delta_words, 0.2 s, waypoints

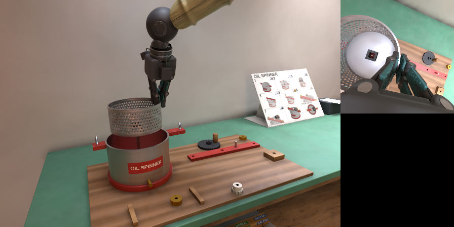R -46 152 696, -13 94 33, 91 -2 41, 6. Camera 410, -1 28 96, 100 5 0

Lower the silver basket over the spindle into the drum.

R left 2 down 32 near 2 tipaway 1 tipright 1 close 6
